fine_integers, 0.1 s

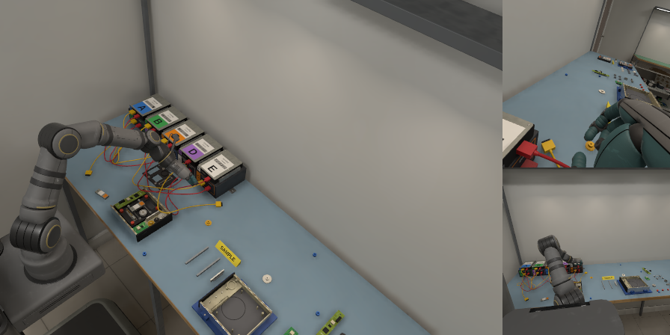R 577 -60 122, 48 -15 -86, -16 -98 8, 9, tips 14 24 91, 15 55 92, 5 37 62. Base. Camera -51 -797 1203, 55 43 -72, 69 -72 10
57731,-5957,12233,29158,-1974,7699,910,1445,2401,9076,1451,5467,9150,548,3675,6228,0,0,0

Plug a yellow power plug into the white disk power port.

58408,-9841,8897,29520,-1925,7608,905,1464,2340,9062,1457,5474,9147,547,3678,6178,-5,0,-1
